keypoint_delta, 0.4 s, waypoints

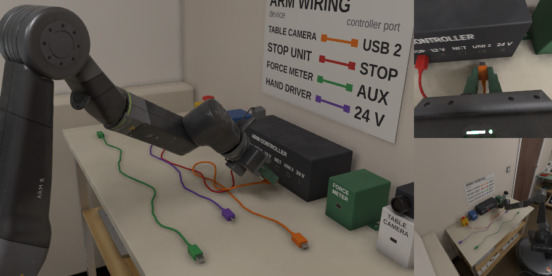R 145 427 898, 63 70 32, 45 -1 -89, 17. Base. Camera 473, 0 35 94, 100 0 0

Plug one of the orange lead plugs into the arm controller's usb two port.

R509496503508500486493501516 B500500500
